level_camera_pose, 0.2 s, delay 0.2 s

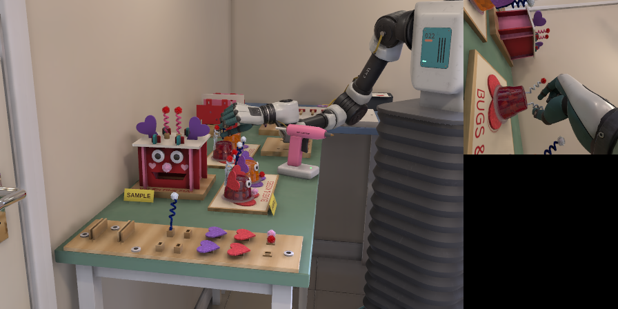R -33 344 1512, -84 52 17, -47 -54 -70, 11, tips 15 28 125, 15 65 126, 7 44 74, -10 40 66, -21 39 59. Base. Camera 434, 0 27 96, 100 0 0
R492586628416552517453446430011t500500500i500500500m500500500r500500500l500500500 B500500500

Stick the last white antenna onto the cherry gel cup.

Rl500500499
